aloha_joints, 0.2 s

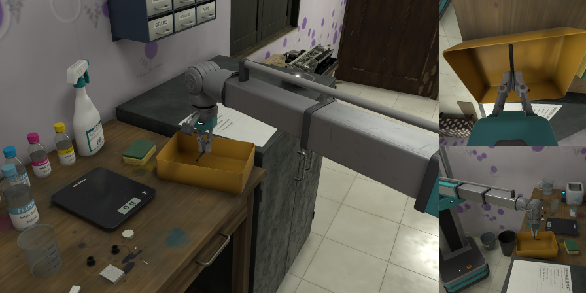R joints -30 197 193 0 -90 64, 806 432 97, 0 0 -100, 57 82 0, 5. Torso joints 652. Camera -42 596 623, 83 -20 -52, -23 -97 0
[-0.518, 0.197, 0.193, 0.004, -1.570, 1.123, 0.07, 0.652]

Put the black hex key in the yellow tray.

[-0.489, 0.207, 0.203, -0.001, -1.564, 1.024, 0.00, 0.652]
